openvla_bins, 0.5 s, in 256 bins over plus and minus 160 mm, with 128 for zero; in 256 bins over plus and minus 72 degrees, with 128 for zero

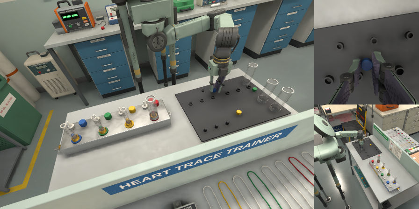R 288 -83 708, 11 69 71, 99 -16 0, 18. Base. Camera 521, -11 -69 -71

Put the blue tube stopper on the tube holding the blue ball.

65 121 86 128 128 128 22 128 128 128
